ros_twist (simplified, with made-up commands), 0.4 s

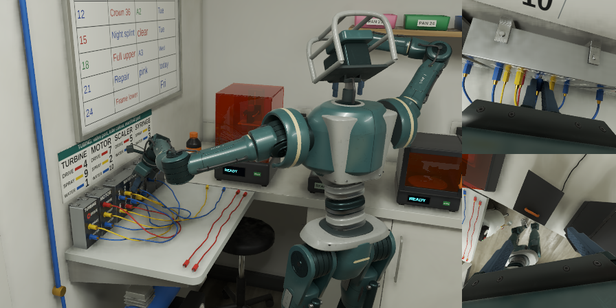R 332 -251 428, 0 0 -100, 0 -100 0, 110. L 486 566 101, 33 38 -87, 74 -67 -1, 12. Base. Camera -1064 913 773, 85 -41 -33, -42 -91 2

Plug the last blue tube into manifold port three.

right_twist: {linear: {x: 0.000, y: 0.000, z: 0.000}, angular: {x: 0.00, y: 0.00, z: 0.00}}
right_gripper: {position: 0.110}
left_twist: {linear: {x: 0.006, y: 0.007, z: 0.000}, angular: {x: 0.00, y: 0.00, z: 0.00}}
left_gripper: {position: 0.000}
cmd_vel: {linear: {x: 0.000, y: 0.000}, angular: {z: 0.000}}
